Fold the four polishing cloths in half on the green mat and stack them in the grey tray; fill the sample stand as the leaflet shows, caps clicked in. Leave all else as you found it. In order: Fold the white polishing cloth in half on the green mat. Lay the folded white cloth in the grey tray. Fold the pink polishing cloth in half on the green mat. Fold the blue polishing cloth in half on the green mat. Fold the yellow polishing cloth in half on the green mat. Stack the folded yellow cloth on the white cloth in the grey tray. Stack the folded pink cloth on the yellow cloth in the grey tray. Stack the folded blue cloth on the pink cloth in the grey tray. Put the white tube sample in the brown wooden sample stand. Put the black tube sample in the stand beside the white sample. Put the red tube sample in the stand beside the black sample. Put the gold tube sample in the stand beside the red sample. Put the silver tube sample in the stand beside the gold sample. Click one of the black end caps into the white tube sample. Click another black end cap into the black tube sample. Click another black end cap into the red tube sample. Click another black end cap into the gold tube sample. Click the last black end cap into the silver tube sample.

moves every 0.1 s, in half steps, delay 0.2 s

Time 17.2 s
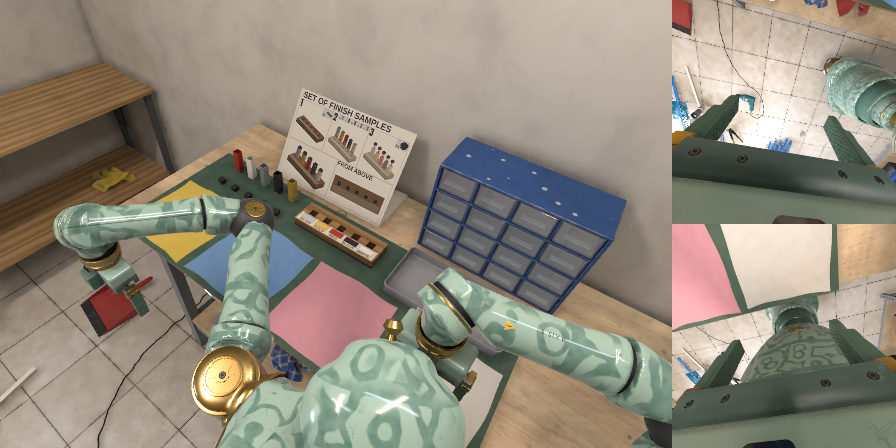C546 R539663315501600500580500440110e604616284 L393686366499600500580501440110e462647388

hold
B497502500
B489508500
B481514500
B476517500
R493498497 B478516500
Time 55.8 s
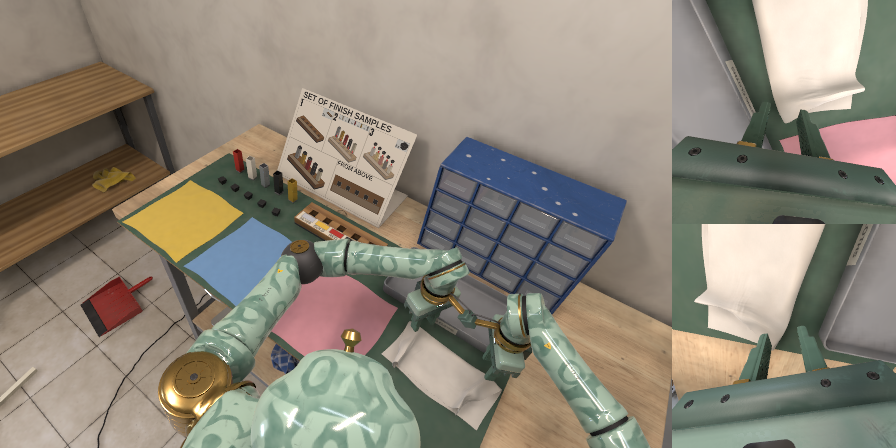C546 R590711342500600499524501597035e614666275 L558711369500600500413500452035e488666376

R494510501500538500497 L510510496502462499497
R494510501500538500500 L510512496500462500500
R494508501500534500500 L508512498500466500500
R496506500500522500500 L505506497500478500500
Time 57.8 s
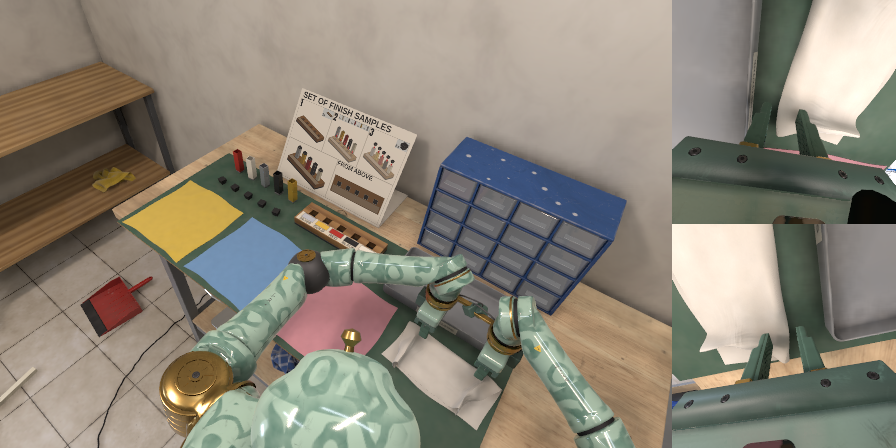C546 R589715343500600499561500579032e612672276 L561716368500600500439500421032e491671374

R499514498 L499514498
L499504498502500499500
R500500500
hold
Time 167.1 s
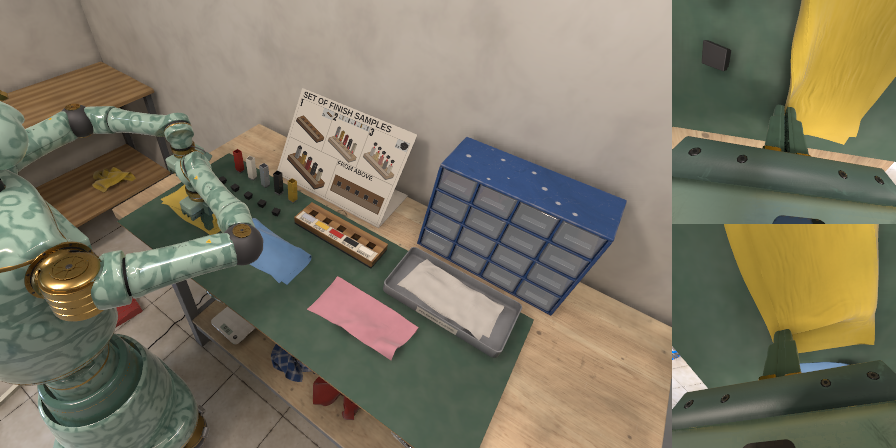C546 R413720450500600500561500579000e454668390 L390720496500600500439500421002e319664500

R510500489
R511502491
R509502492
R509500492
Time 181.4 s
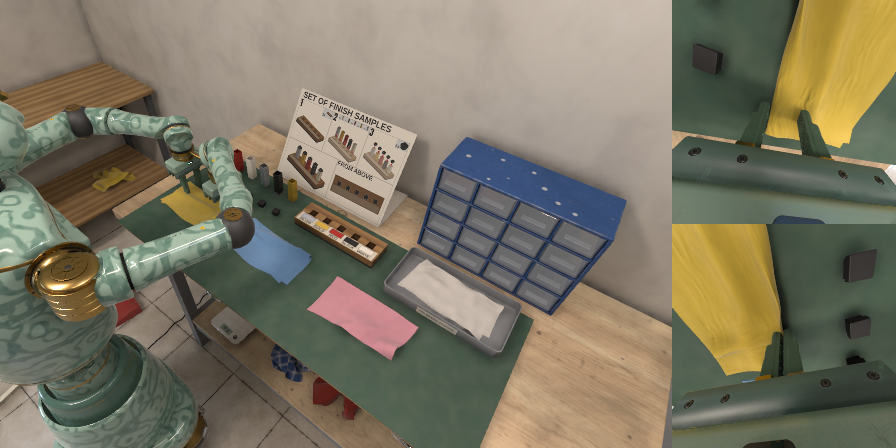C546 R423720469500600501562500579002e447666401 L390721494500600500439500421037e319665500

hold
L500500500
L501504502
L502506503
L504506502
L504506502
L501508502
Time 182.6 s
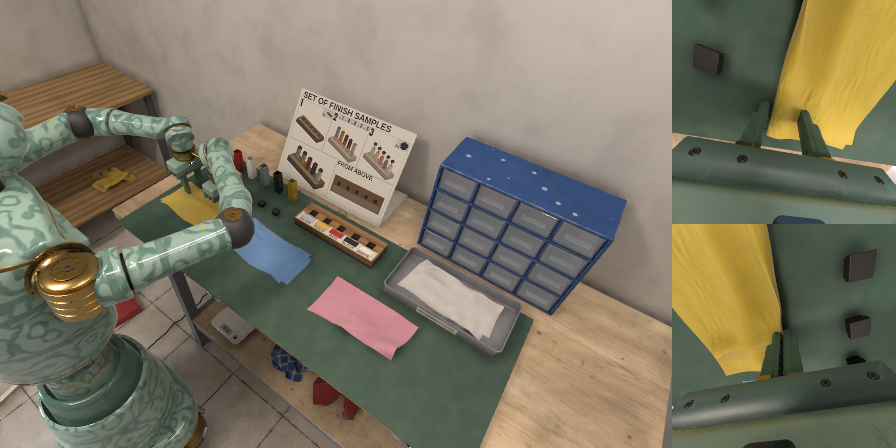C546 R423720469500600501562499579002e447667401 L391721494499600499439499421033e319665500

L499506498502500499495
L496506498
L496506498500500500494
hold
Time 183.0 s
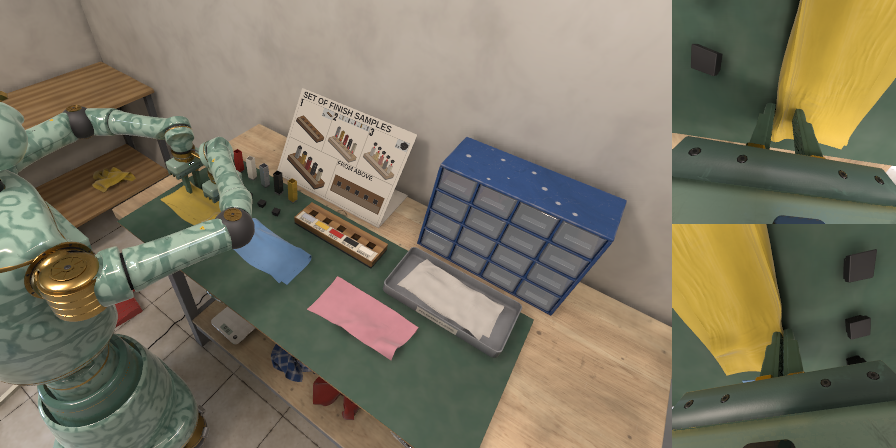C546 R423720469500600501562499579002e447666401 L390721494499600500439499421024e319665500

L498506497500500500495
L495506496
L495508496500500500495
L495506496
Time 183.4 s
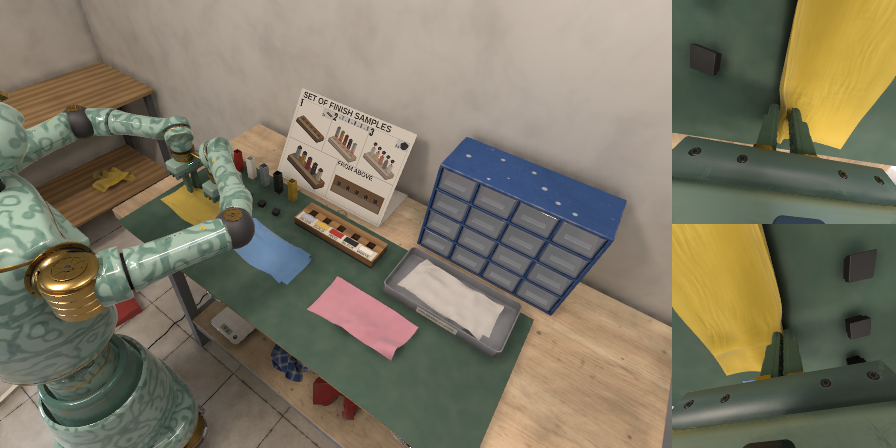C546 R423720469500600501562500579002e448666401 L390721494500600500439500421014e319665500

L494506494500500500495
L493508493498500501495
L493506493498500501500
L493506493
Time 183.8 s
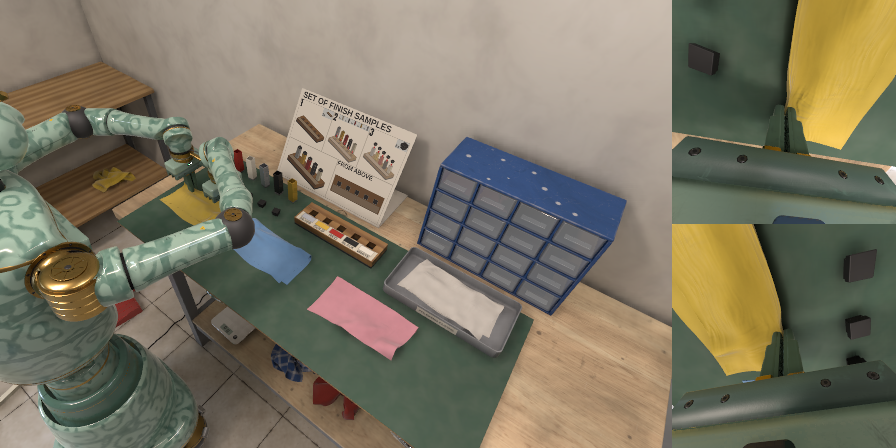C546 R423720469500600501562500579002e448666401 L390721493501600501439501421002e318666500

L494508494
hold
hold
L495506496
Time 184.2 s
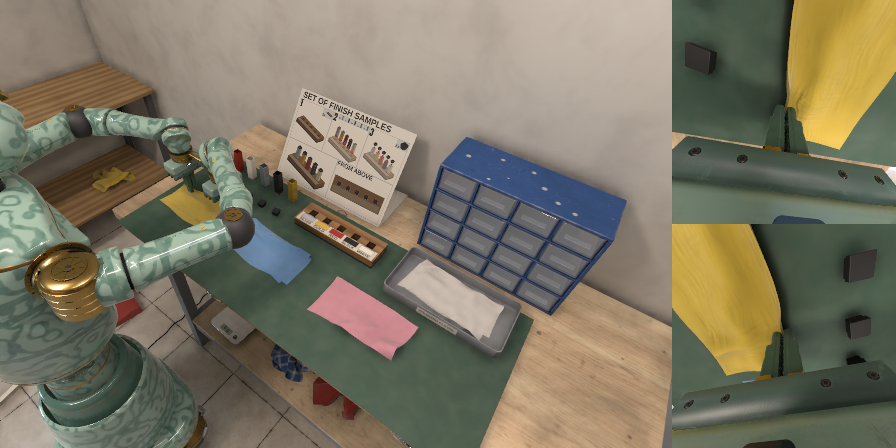C546 R423720469500600501562500579002e447666401 L389721493501600500439501421002e318666500

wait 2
R498500497 L494502494
R497494495 L493496493
R496486493499498498500 L492486491
R495478491 L493478493
R493468493 L495468491
R493462493 L495462491
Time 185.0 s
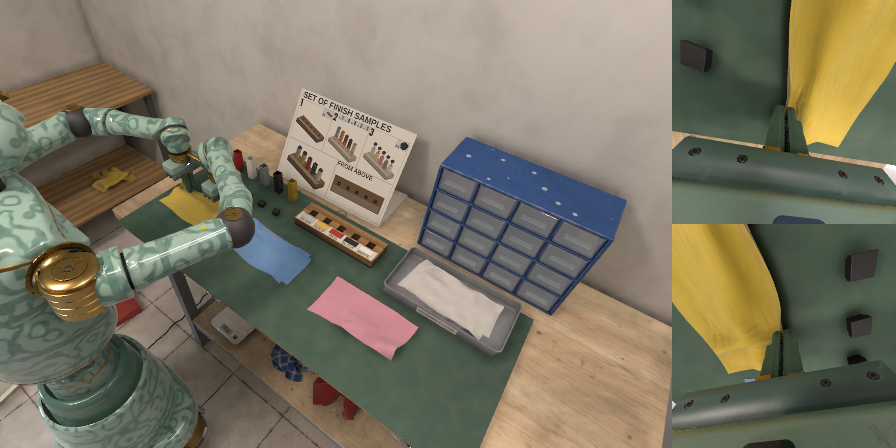C546 R422719468500600500561500579002e448665400 L388720492500600500439500421002e317664501

R493454493498498501500 L495454491
R494446494 L494446494
R496438498500498500500 L499440498501500502500
R498434501503500498500 L502436503503500501500
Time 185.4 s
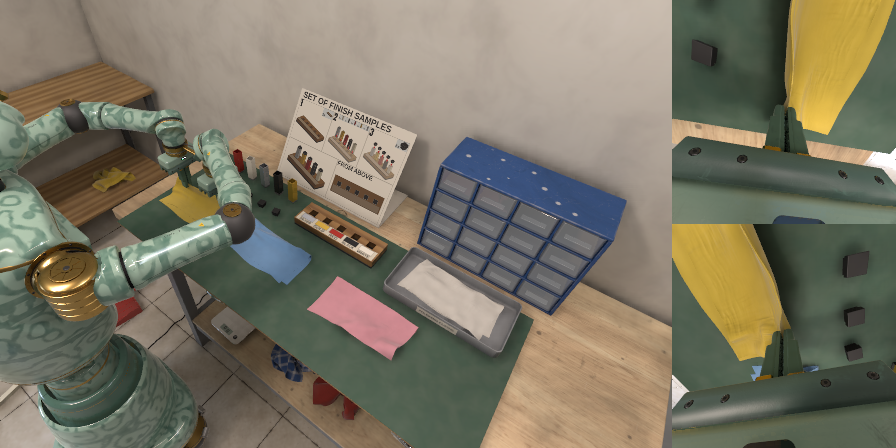C546 R421710467500600499561500580002e448659400 L387711490500600500439500421002e316659501

R499434503 L505434504503500498500
R501434502503500498500 L506434506
R501438502 L507438507503500498500
R502442503503500498500 L507442507503500498500
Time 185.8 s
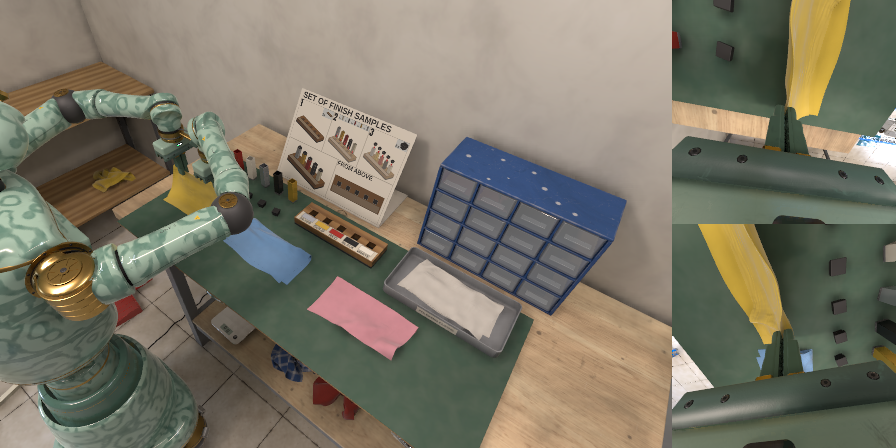C546 R421697467501600501561499580002e447651400 L388698491501600501439502421002e317650500

R504450507503500498500 L507450507503502498500
R505458509503500498500 L505458509503500498500
R504468507502498496500 L504468507503500498500
R504476507 L506476506
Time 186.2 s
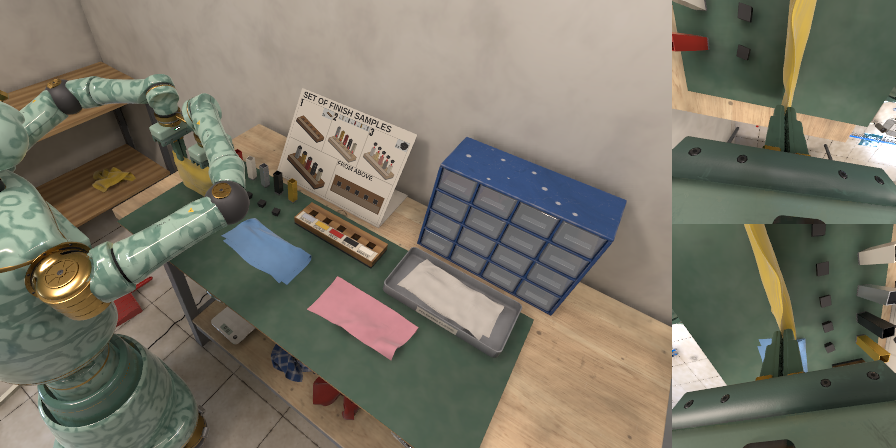C546 R422686468503600503561496579002e446644400 L390687493502600503439504421002e318643498

R503480505502500499500 L505482504502500499500
R502484503 L502486503
R503490501502500499500 L501490502
hold
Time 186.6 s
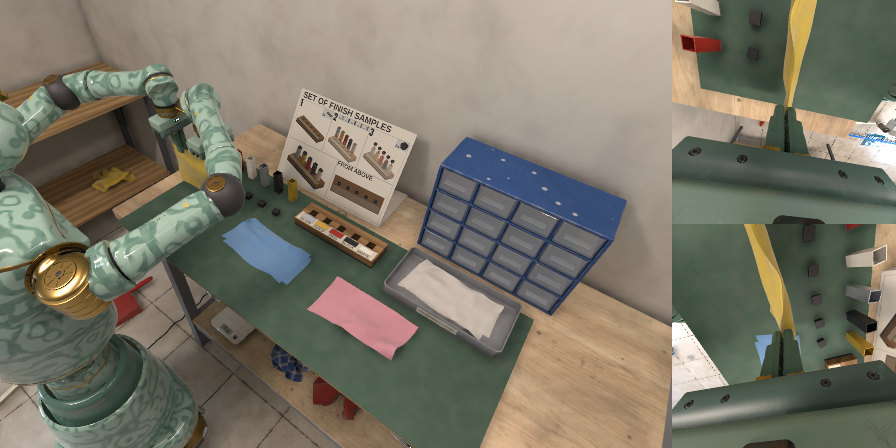C546 R423681470504600504560494580002e445641401 L391682494503600505439506421002e319641497

hold
hold
hold
hold
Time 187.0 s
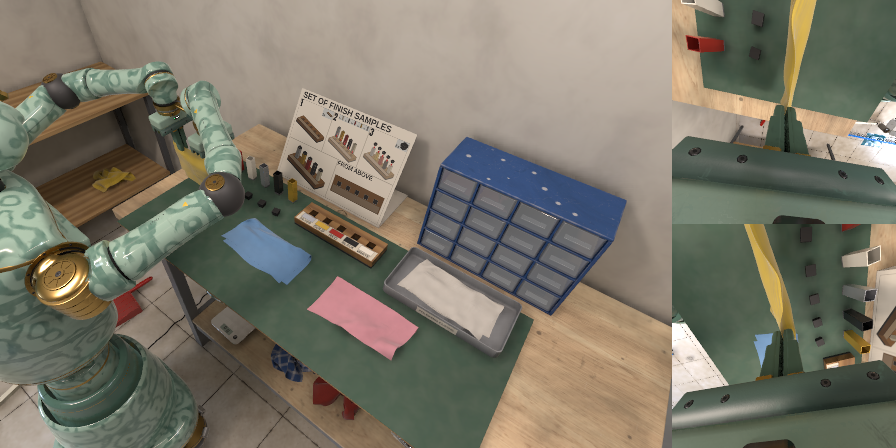C546 R423680470504600505560493580002e445641401 L391681494503600505439506421002e319640497

hold
hold
hold
hold
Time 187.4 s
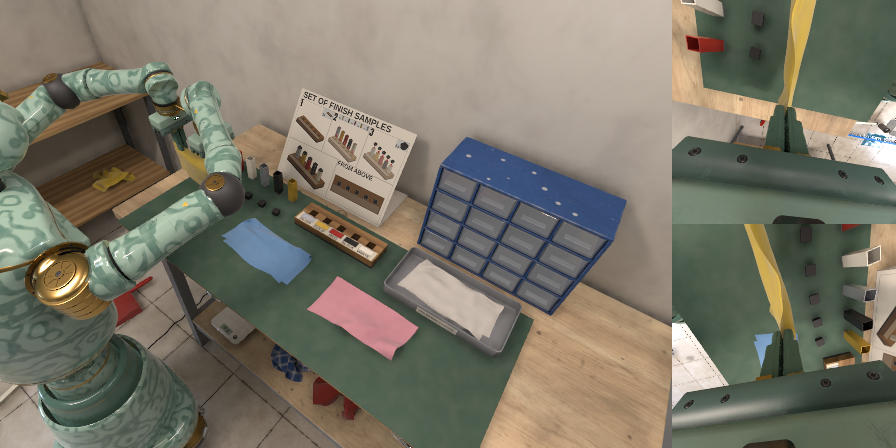C546 R423680470504600505560493580002e445641401 L391681494503600505439506421002e319640497

hold
hold
hold
hold
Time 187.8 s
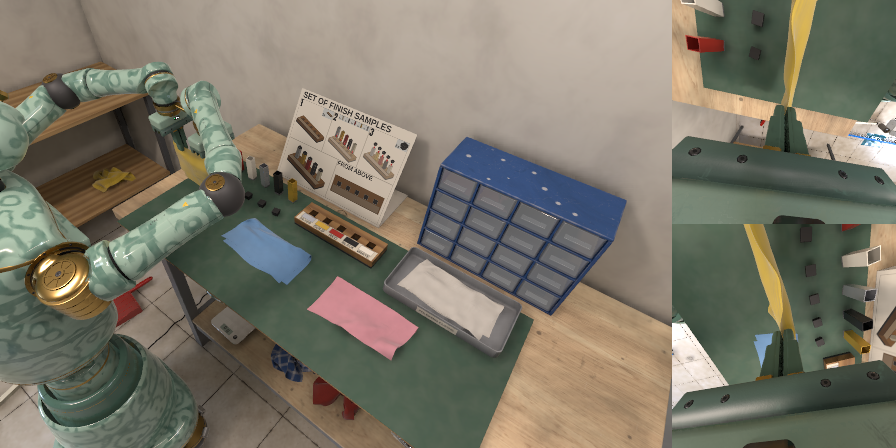C546 R423680470504600505560494580002e445641401 L391681494503600505439506421002e319640497

hold
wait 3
B500499500
B500495500
B500489500
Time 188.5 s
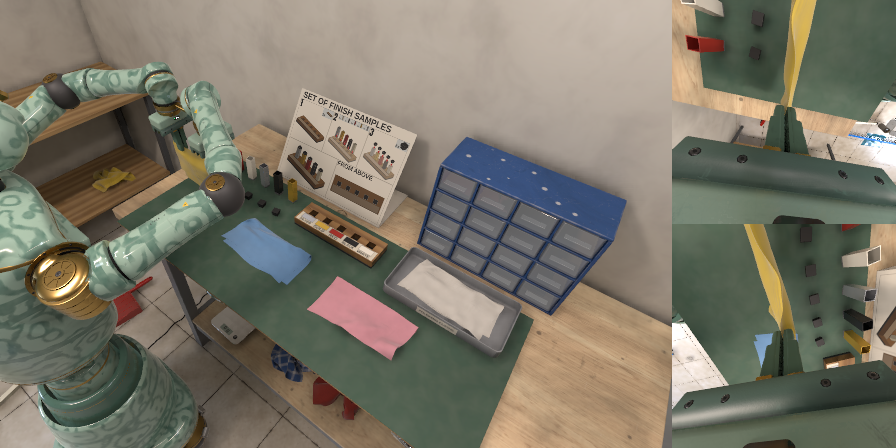C546 R423680470504600505560493580002e445641400 L391681494503600505439506421002e319640497

B501483500
B501478500
B501472500
B501467501
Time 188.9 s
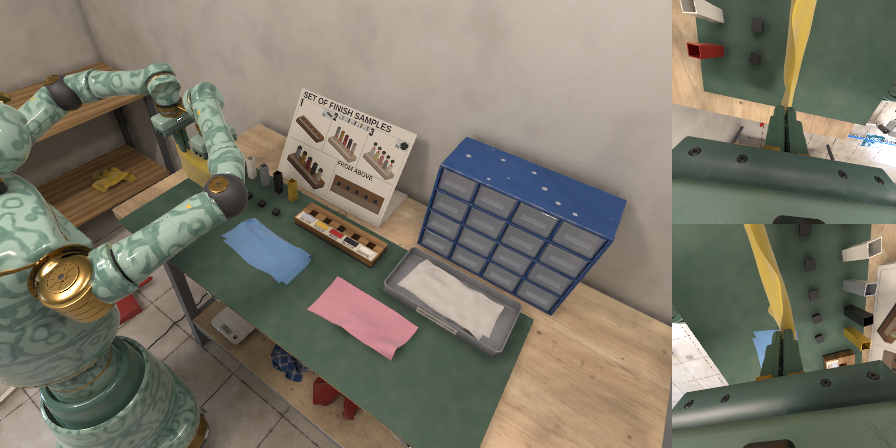C546 R427680467505600505560493580002e450641397 L395681491503600505439506421002e324640494

B501461501
B502456501
B502452500
B502448500
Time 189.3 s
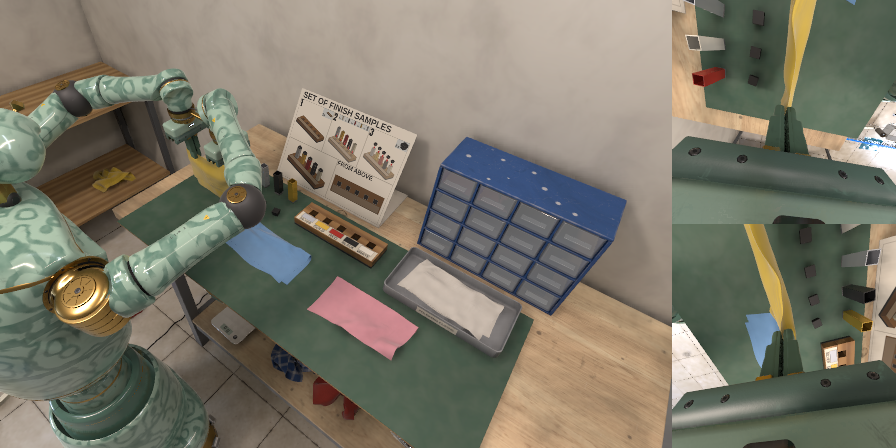C546 R439680459505600505560493580002e463641388 L406681483503600505439506421002e337640484

B502444500
B502441501
B502437501
B502435501
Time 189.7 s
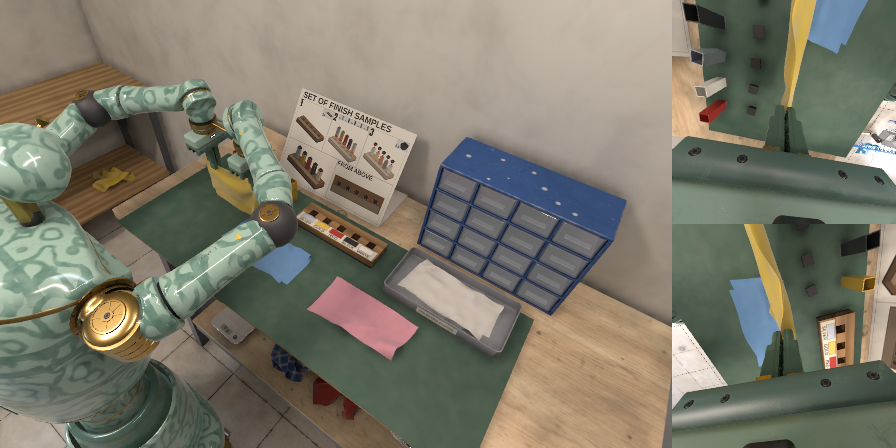C546 R457680446504600505560493580002e481641375 L425681471503600505439506421002e355640471

B502432501
B503431500
B503429500
B503428501
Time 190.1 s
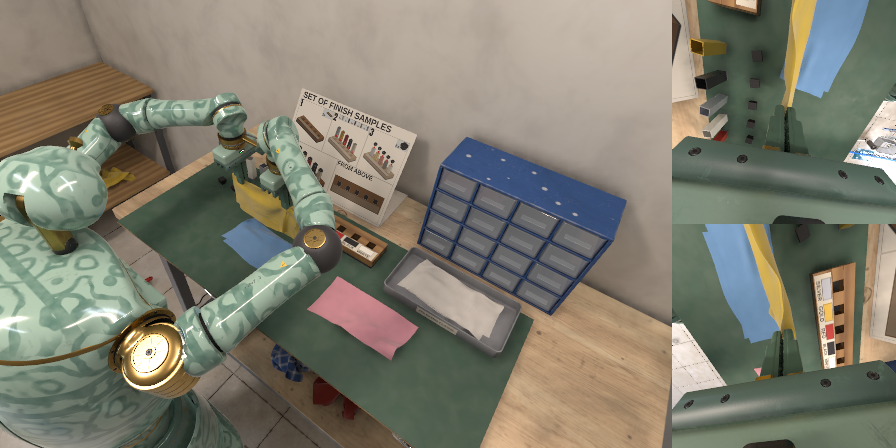C546 R479680431504600505560494580002e504641359 L447681455503600505440506421002e378640455

B502428501
B502429501
B502429501
B503430501
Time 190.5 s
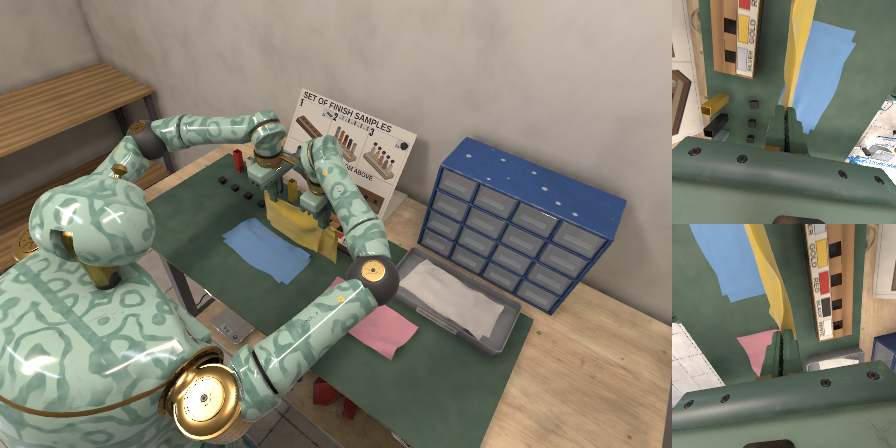C546 R507680412504600505560494580002e528641343 L474681436503600505440506420002e402640438

B503432500
B503434500
B502437501
B502440501
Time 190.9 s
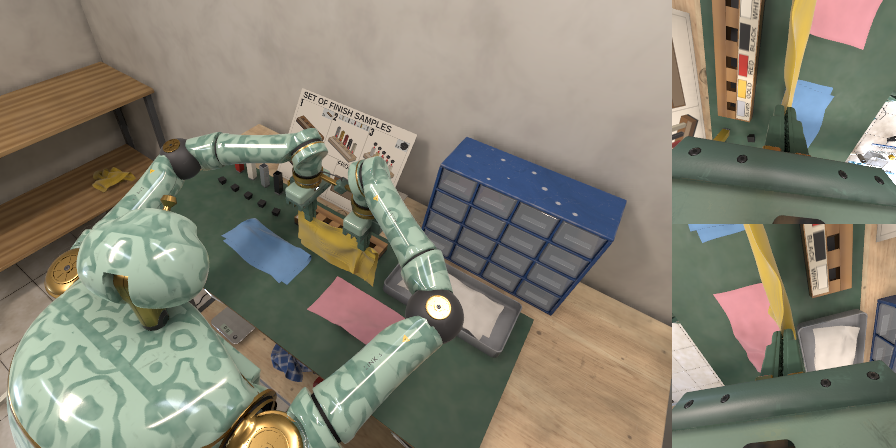C546 R527680398504600505559494580002e552641327 L495681422503600505440506420002e425640422

B502443500
B502447500
B501451501
B501456501
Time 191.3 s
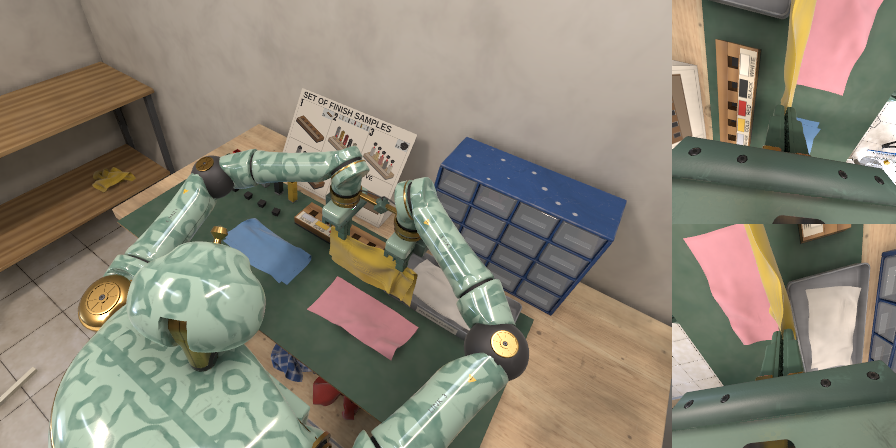C546 R547680384504600505559493580002e572641313 L515681408503600505440506420002e445640409

B501461500
B502465500
B501470500
B501476500
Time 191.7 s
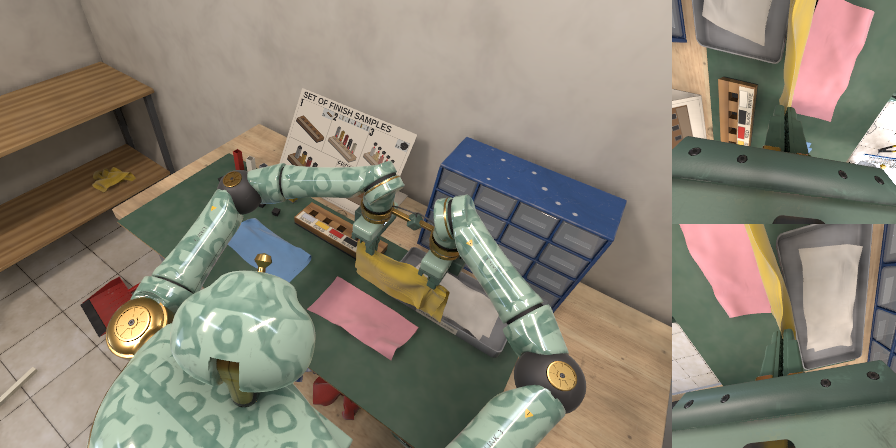C546 R563680373504600505559493580002e585641304 L531681397503600505440506420002e458640399

B501483500
B501488501
B500494500
hold
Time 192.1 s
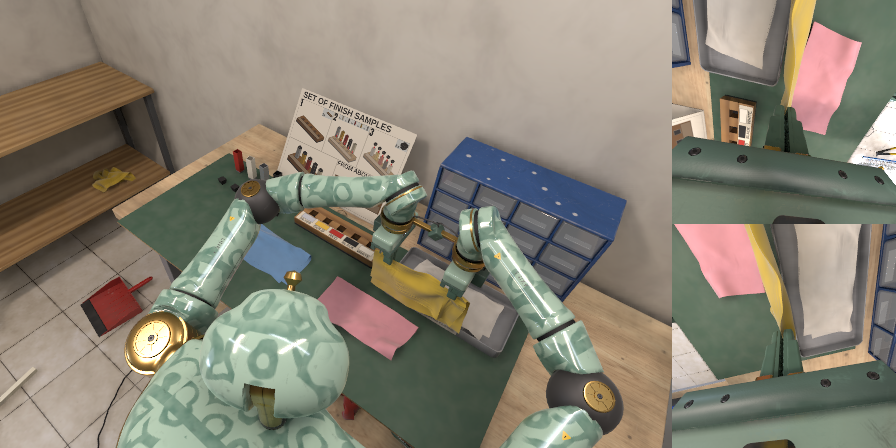C546 R570680368504600505559493580002e592641299 L537681393503600505440506420002e465640394

hold
hold
hold
hold
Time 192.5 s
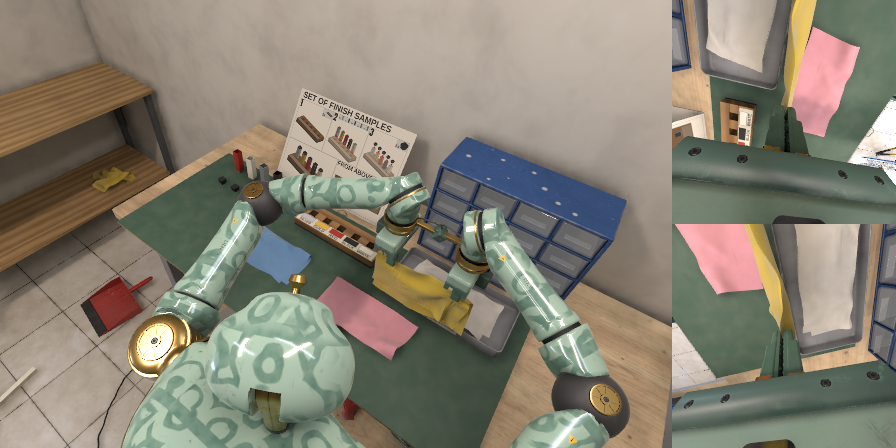C546 R570680368504600505559493580002e592641299 L537681392503600505440506420002e465640394

hold
hold
hold
hold
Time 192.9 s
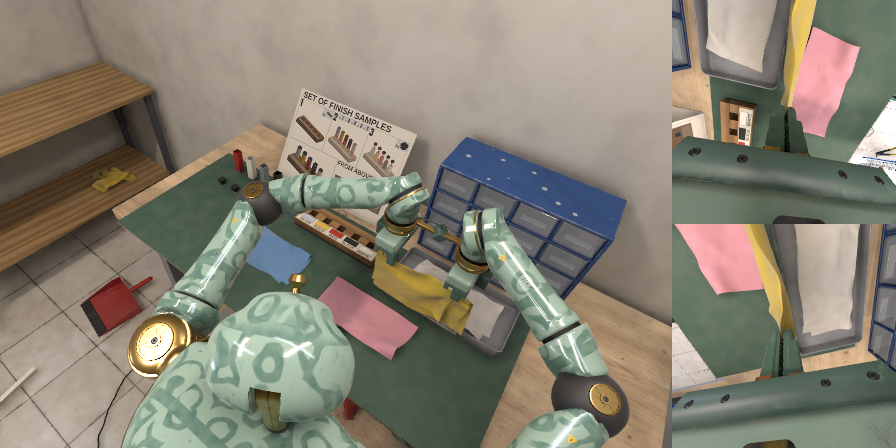C546 R570680368504600505559493580002e592641299 L537681392503600505440506420002e465640394

hold
hold
hold
hold
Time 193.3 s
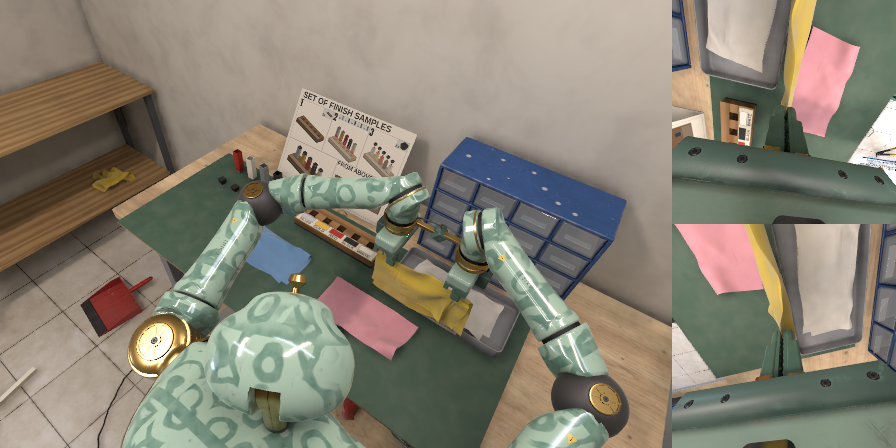C546 R570680368504600505559493580002e592641299 L538681392503600505440506420002e465640394

hold
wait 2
R503498498 L503498498
R508498498 L508498498
R511498498 L511498498
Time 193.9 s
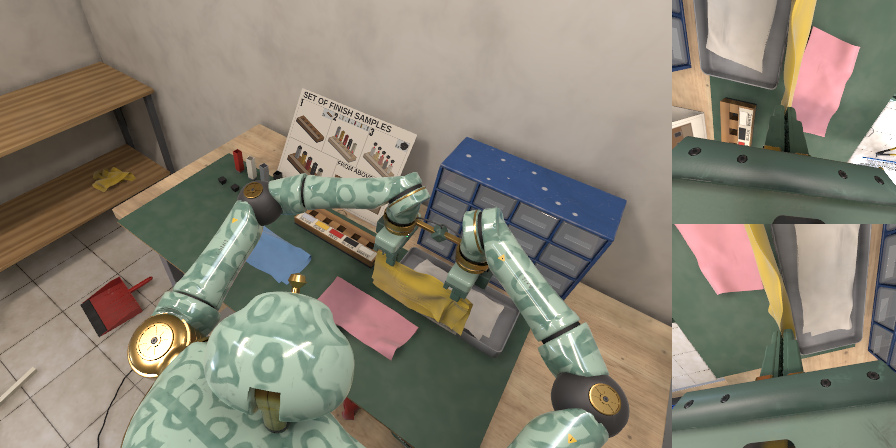C546 R570680368504600505559494580002e593641299 L538681392503600505440506420002e466640394

R511498498 L512498500
R512498500 L512498500502500499500
R513498499502500499500 L513498499
R515498498 L513498499
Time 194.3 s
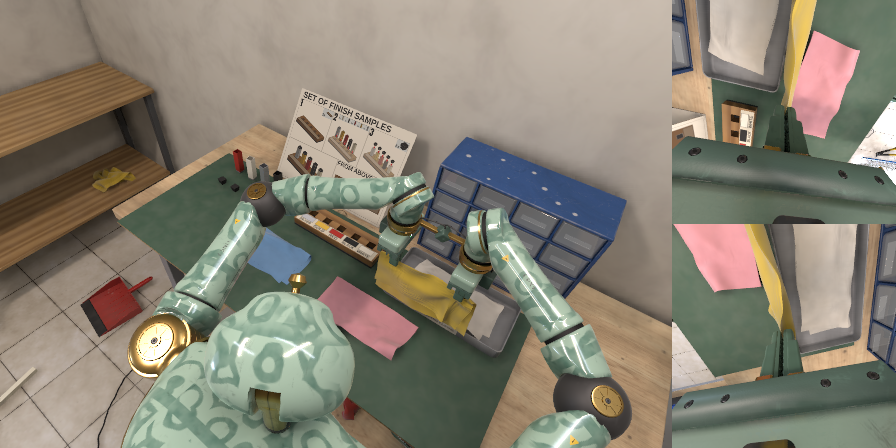C546 R572680368504600505559494580002e593641298 L540681392503600505440506420002e468640393

R518498498502502499500 L516498500
R519498500 L521498499501502497500
R522500501 L522498501
R524500501502500499500 L523498503
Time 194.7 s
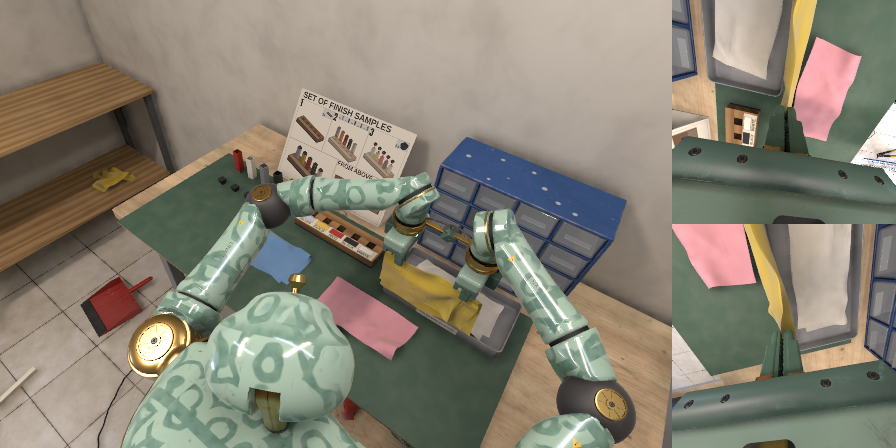C546 R576680368505600506560493580002e594641297 L543681392504600506440507420002e471640391

R524498501 L525498503502500499500
R525498503502502499500 L528498504
R528500507 L528500507503500498500
R530508510503500498500 L530506510
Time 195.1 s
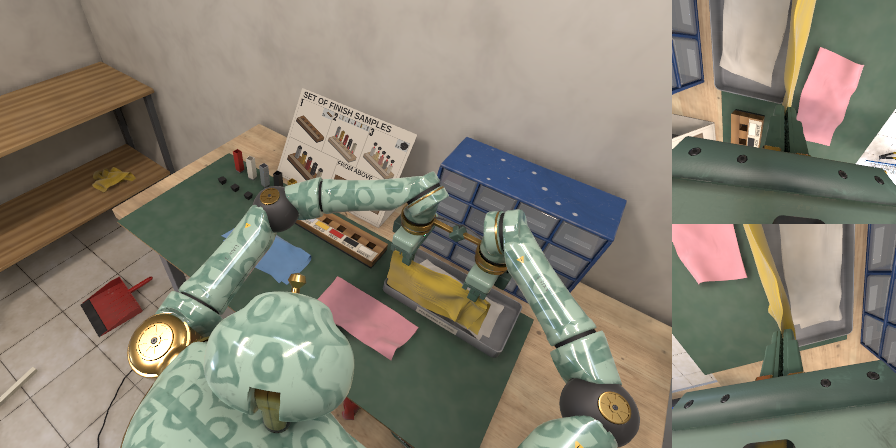C546 R581680368505600506560492579002e595641296 L548681393505600506440508421002e476640388

R531516512 L531514512
R526524512 L528524511502500499500
R520530509502500496500 L522532510502500496500
R509538506 L511538507502500496500
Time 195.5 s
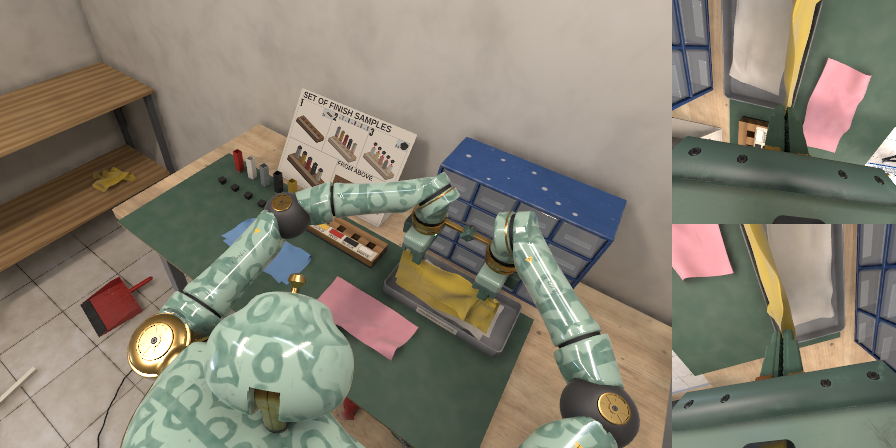C546 R587682371506600508560490579002e595643296 L555683395505600507440509421002e482641385

R502542503503500498500 L504542502503500498500
R503542505505500497500 L505542504505500497500
R510540508507500496500 L508540509506500494500
R515536517507500496500 L513536518507500493500
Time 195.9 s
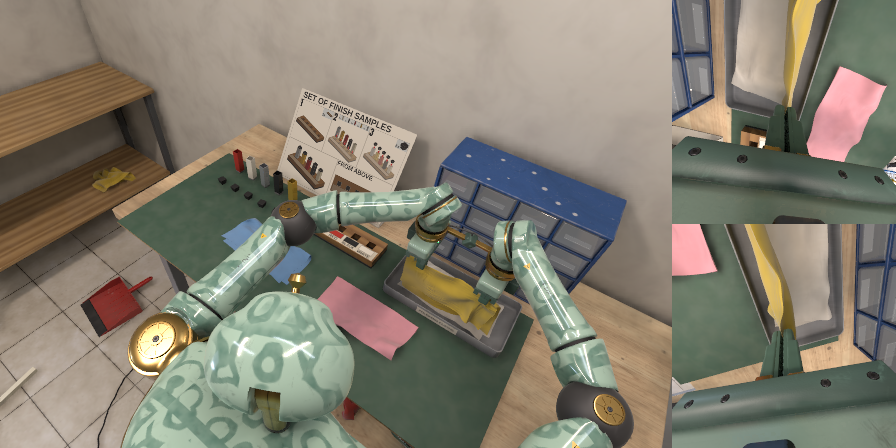C546 R589691372507599509560488579002e596648296 L557691397507599509440512421002e482647386

R518532526507500493500 L518532526509500495500
R519530528509500492500 L521530527509500495500
R520530525509500492500 L520530525509500492500
R519528523510500494500 L519530523509500492500
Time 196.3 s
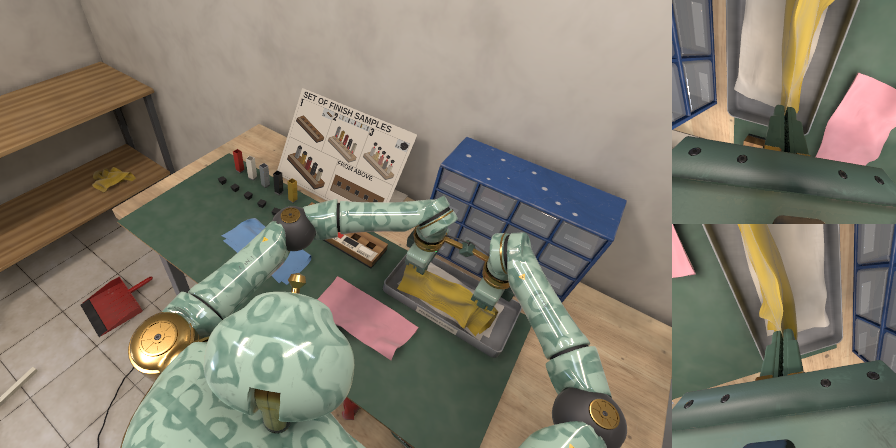C546 R593698376511598514560482578002e596653297 L561699401511598514440518422002e484652386

R517528525509500492500 L518528526509500492500
R516526523507500493500 L517526525507500493500
R518526522507500493500 L516524523507500493500
R517522520509500495500 L517522520509500495500
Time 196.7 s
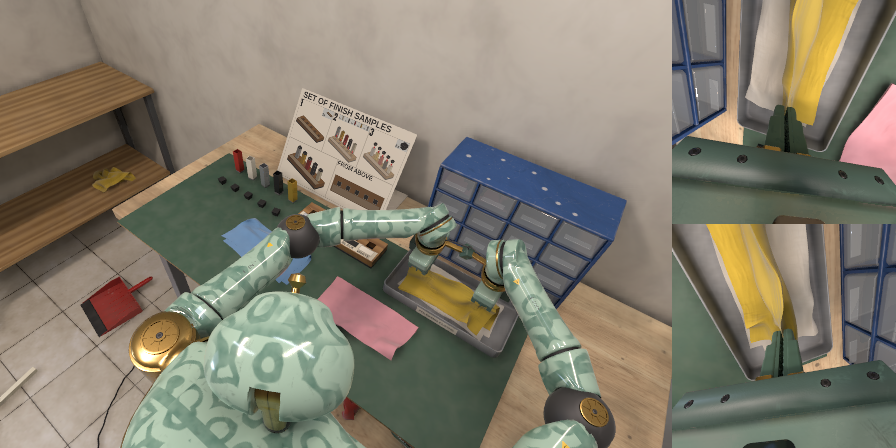C546 R597704382516597520559474577002e595658299 L565705406516597520441526423002e485656385

R516520518509500495500 L516520518509500495500
R513518518507500496500 L513518518507500496500
R510516517506498494500 L510518517504500495500
R511516514504500495500 L511516514504500495500
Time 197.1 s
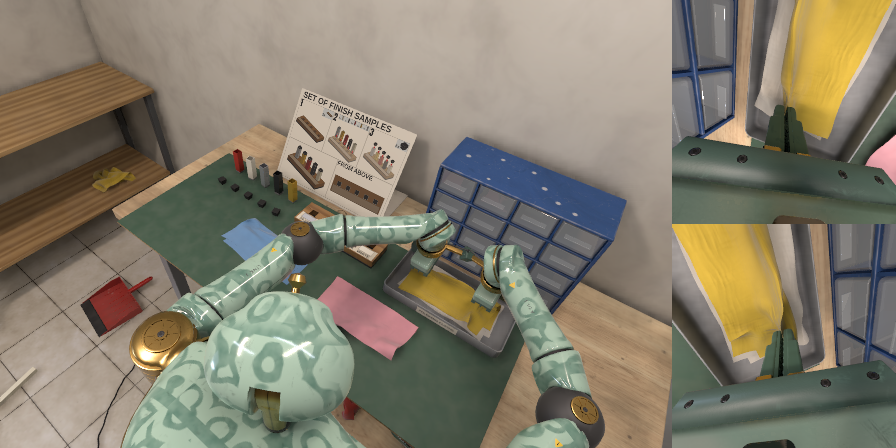C546 R600709386519595525558468575002e595661300 L568710411519595525442532425002e487660384

R510514513505500497500 L510514513505500497500
R508512509505500497500 L509512511505500497500
R507510507 L508510509505500497500
R505510509503500498500 L505508509
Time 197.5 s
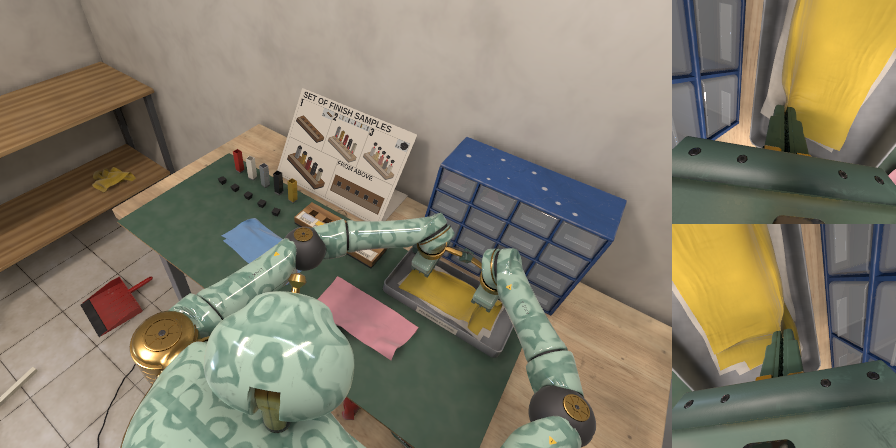C546 R603713389522593528557464574002e594664301 L570714414521594528443535426002e488662382

R504508507503500498500 L504508507503500498500
R503508505 L505508504
R505506504 L504508502
R503506505502500499500 L502506503502500499500
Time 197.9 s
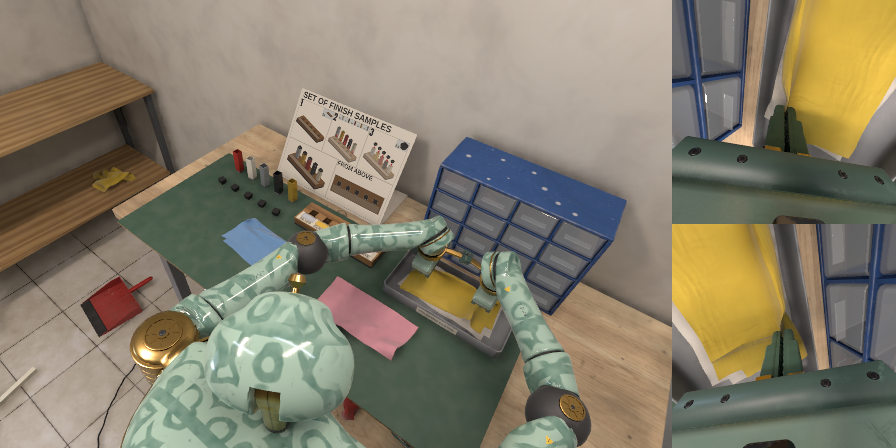C546 R604715391523593530556462573002e593665302 L572716416523592530444538427002e489664381

R502506503503500498500 L502506503
hold
L500500500
hold
